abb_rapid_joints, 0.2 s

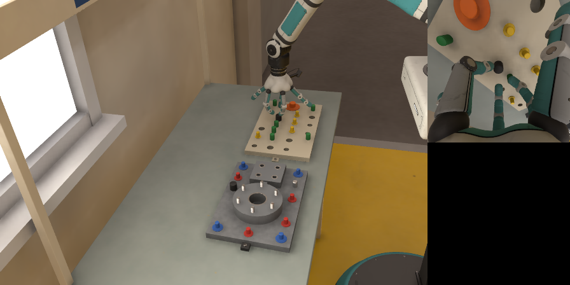R joints 34 59 87 1 34 -113, 541 -325 69, 0 1 -100, 21 98 1, 41, tips 0 -28 146, 112 -36 130, 17 23 147, -17 23 146, -112 -36 130. Torso joints 874. Base. Camera 439 1168 942, 20 -80 -56, -98 -19 -8
MoveAbsJ [34.2,59.2,87.1,0.6,33.7,-112.8], vmax, fine, tool0;
g_MoveTo 40.7;
Set_thumb [0.0,-28.3,146.1];
Set_index [112.1,-36.3,129.9];
Set_middle [16.6,22.8,146.6];
Set_ring [-16.7,23.0,146.3];
Set_little [-111.9,-36.2,129.8];
Set_torso [874.3];
Set_base [0.0,0.0,0.0];

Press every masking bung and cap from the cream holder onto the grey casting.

MoveAbsJ [34.2,60.1,86.8,0.6,33.2,-112.8], vmax, fine, tool0;
g_MoveTo 37.5;
Set_thumb [0.0,-26.3,146.1];
Set_index [113.6,-36.6,129.2];
Set_middle [14.6,19.9,146.6];
Set_ring [-14.7,21.0,146.3];
Set_little [-112.2,-36.2,129.5];
